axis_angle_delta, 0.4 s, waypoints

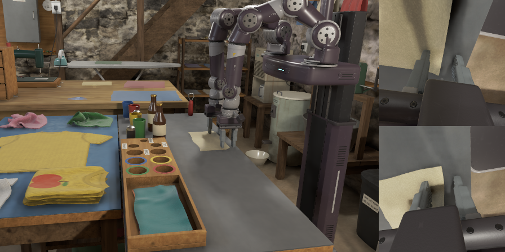R 368 -103 14, 0 0 -100, -100 -1 0, 37. L 365 87 14, 0 1 -100, -100 0 0, 37. Base. Camera 814 1395 486, -20 -94 -28, -98 20 3

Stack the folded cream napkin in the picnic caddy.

right position: 0.8 0.0 -0.2; rotation: 0.89 -0.15 -0.44 0.1; gripper: 3.1
left position: 0.8 0.0 -0.1; gripper: 3.1
base: 0.0 0.0 0.0
